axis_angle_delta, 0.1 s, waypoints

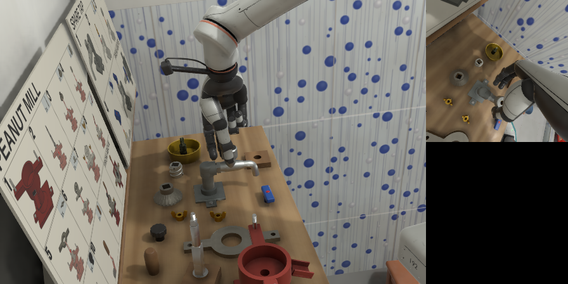R 414 -453 96, 6 38 -92, -15 -91 -38, 62, tips 6 26 175, 33 110 178, 9 110 178, -14 57 93, -31 55 85. Base. Camera 654 479 668, -21 -85 -49, -96 28 -9

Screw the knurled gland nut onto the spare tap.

position: -0.3 0.2 0.2; rotation: -0.99 0.16 0.00 3.4; gripper: 5.8; thumb: 1.5 0.0 0.2; index: 0.0 -0.5 0.0; middle: 0.0 -0.5 0.0; ring: 0.0 0.0 -0.1; little: 0.0 0.0 0.0
base: 0.0 0.0 0.0
